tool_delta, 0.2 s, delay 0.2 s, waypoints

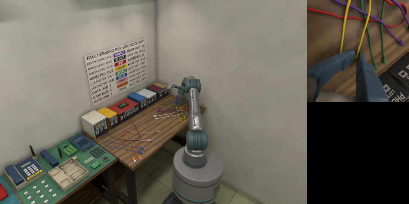R 195 1076 1780, -38 92 1, -92 -38 3, 10. Base. Camera 1087, -1 51 86, 100 1 0

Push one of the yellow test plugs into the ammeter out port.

R503506484501501500498 B500500500
